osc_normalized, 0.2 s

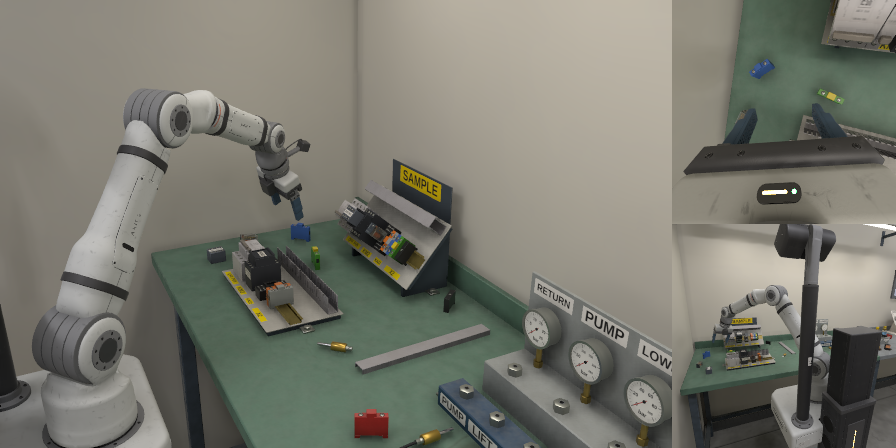R 601 434 1022, 31 29 -91, 28 -94 -20, 80. Base. Camera 24 -1026 1595, 41 84 -37, 90 -44 -1

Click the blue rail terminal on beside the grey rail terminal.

[0.120, 0.228, -0.126, -0.124, -0.118, 0.342, -0.45, 0.000, 0.000, 0.000]
